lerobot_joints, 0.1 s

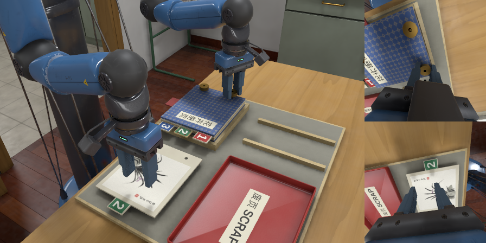R joints 9 -2 111 0 -110 -100, 412 -269 91, 0 0 -100, -100 -1 0, 45. L joints -14 0 105 0 -106 167, 423 128 71, 0 0 -100, 46 89 0, 25. Torso joints 743. Base. Camera 747 -600 558, -45 66 -60, 84 54 -4
{"right_j1.pos": 9.2, "right_j2.pos": -1.9, "right_j3.pos": 111.3, "right_j4.pos": 0.1, "right_j5.pos": -109.5, "right_j6.pos": -99.6, "right_grip.pos": 47, "left_j1.pos": -14.4, "left_j2.pos": 0.2, "left_j3.pos": 105.4, "left_j4.pos": -0.2, "left_j5.pos": -105.7, "left_j6.pos": 166.9, "left_grip.pos": 27, "t1.pos": 743.1, "forward.pos": 0.0, "left.pos": 0.0, "turn_left.pos": 0.0}

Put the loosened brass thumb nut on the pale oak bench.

{"right_j1.pos": 9.2, "right_j2.pos": -1.9, "right_j3.pos": 111.3, "right_j4.pos": 0.1, "right_j5.pos": -109.5, "right_j6.pos": -99.6, "right_grip.pos": 47, "left_j1.pos": -14.3, "left_j2.pos": 0.3, "left_j3.pos": 106.7, "left_j4.pos": -0.2, "left_j5.pos": -107.1, "left_j6.pos": 154.7, "left_grip.pos": 21, "t1.pos": 743.1, "forward.pos": 0.1, "left.pos": 0.1, "turn_left.pos": 0.0}
